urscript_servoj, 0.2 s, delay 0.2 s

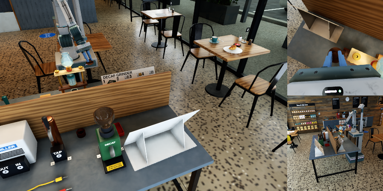R joints 2 -3 17 142 28 15 142, 418 129 342, 41 23 -88, 49 -87 0, 18. Torso joints 607. Base. Camera 1790 10 949, -75 31 -58, 38 92 -1
servoj([0.0292, -0.0501, 0.3053, 2.4733, 0.4836, 0.2667, 2.4713])
rq_move(212)
set_torso([0.607])
set_base([0.000, 0.000, 0.0000])

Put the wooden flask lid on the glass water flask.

servoj([0.1479, -0.2745, 0.2274, 2.3613, 0.3810, 0.6214, 2.5287])
rq_move(254)
set_base([0.000, 0.000, 0.0002])
